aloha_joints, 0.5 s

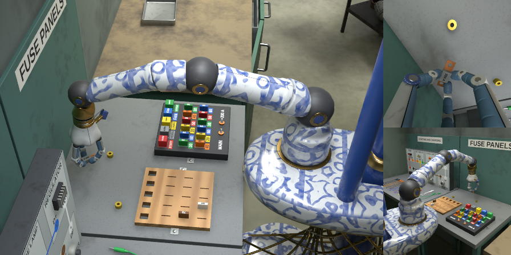R joints -18 63 -15 49 15 65 -125, 694 133 71, 7 2 -100, -65 76 -3, 19, tips 0 -20 147, 12 9 145, -14 10 146. Torso joints 517. Base. Camera 181 1155 1212, 14 -72 -68, -98 -20 1
[-0.313, 1.091, -0.264, 0.860, 0.262, 1.141, -2.188, 0.13, 0.000, -0.020, 0.147, 0.012, 0.009, 0.145, -0.014, 0.010, 0.146, 0.517, 0.000, 0.000, 0.000]

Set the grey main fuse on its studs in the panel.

[-0.402, 0.880, -0.397, 1.277, 0.337, 0.984, -1.938, 0.03, 0.000, -0.009, 0.142, 0.009, 0.002, 0.142, -0.009, -0.001, 0.142, 0.518, 0.000, 0.000, 0.000]
